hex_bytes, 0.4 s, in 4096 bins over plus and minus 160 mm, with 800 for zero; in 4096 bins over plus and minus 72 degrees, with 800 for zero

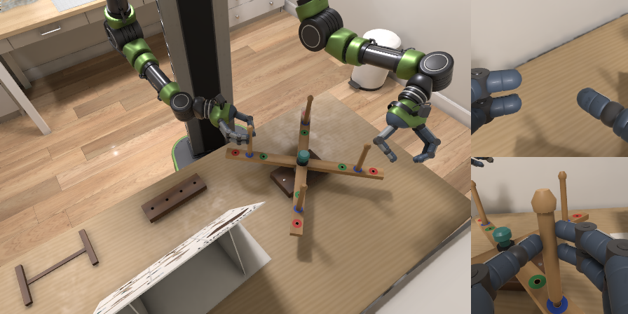R 11 713 621, 67 4 -74, -74 1 -67, 9, tips 0 -14 145, 12 12 147, -12 12 146. L 393 644 461, -4 57 -82, -100 0 5, 44, tips 0 31 129, 12 -30 131, -12 -30 131. Base. Camera 874, -3 80 60, 100 4 0

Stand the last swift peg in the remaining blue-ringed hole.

7CF8017FE800800800FFF800800800800800800800800800800800800800800800A6D800800800800800800800800800800800800
